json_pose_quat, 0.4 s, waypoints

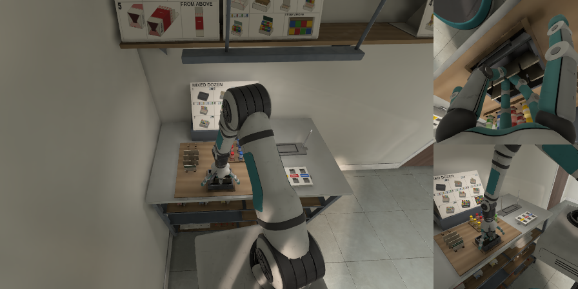R 515 67 60, 0 0 -100, 99 -12 0, 11, tips 0 -11 147, 98 -32 140, 9 11 148, -9 12 147, -99 -32 140. Base. Camera 20 174 961, 63 -11 -76, -17 -99 0
{"arm": {"position": [0.515, 0.067, 0.060], "rotation": [0.000, 0.749, 0.663, 0.003], "gripper": 0.011, "thumb": [0.000, -0.011, 0.147], "index": [0.098, -0.032, 0.140], "middle": [0.009, 0.011, 0.148], "ring": [-0.009, 0.012, 0.147], "little": [-0.099, -0.032, 0.140]}, "base": [0.000, 0.000, 0.000]}

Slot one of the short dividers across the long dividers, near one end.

{"arm": {"position": [0.528, 0.081, 0.112], "gripper": 0.015, "thumb": [0.000, -0.016, 0.147], "index": [0.112, -0.036, 0.129], "middle": [0.009, 0.012, 0.147], "ring": [-0.010, 0.013, 0.147], "little": [-0.111, -0.036, 0.131]}}
